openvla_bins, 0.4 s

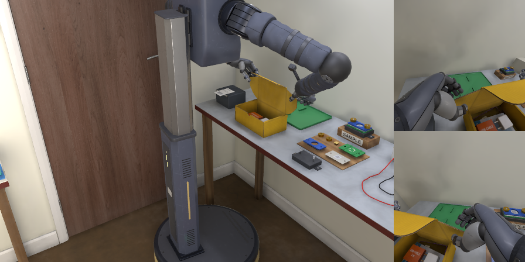R 429 -143 1754, -33 34 88, 85 -30 43, 25, tips 15 27 124, 21 67 125, 4 68 125, -12 69 121, -28 71 109. L 273 -261 1981, 40 90 -18, -85 30 -43, 28, tips 15 -25 125, 21 -68 126, 4 -68 125, -12 -69 122, -27 -71 109. Base. Camera 911, -4 -88 -48

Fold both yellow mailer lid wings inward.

124 132 137 130 129 129 69 128 128 128 128 128 128 128 128 128 128 128 128 128 128 128 133 138 126 128 130 127 71 128 128 128 128 128 128 128 128 128 128 128 128 128 128 128 128 128 128
